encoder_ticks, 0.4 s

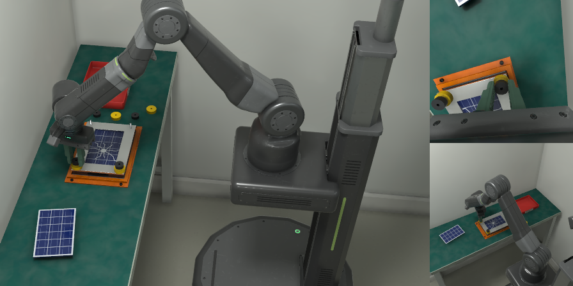R joints -15 51 78 0 51 -63, 610 82 56, 0 0 -100, 98 -20 0, 22. Torso joints 410. Base. Camera 167 1401 1376, 3 -74 -68, -100 -8 4
1875,2632,2935,2049,2626,1330,22,410,0,0,2048

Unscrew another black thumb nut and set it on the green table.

1875,2632,2936,2046,2626,700,17,410,0,0,2048
